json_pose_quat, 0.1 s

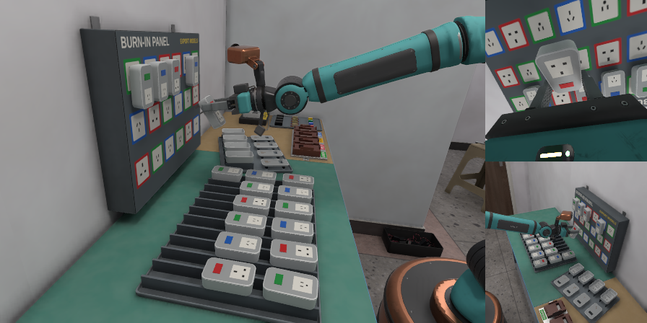R 801 -393 254, 87 -44 -20, 45 89 1, 53. Camera 927 427 437, -24 -89 -39, -97 25 4
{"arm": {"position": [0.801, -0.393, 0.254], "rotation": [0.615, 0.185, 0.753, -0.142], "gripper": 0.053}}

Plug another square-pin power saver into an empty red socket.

{"arm": {"position": [0.799, -0.415, 0.291], "rotation": [0.688, 0.168, 0.687, -0.160], "gripper": 0.047}}
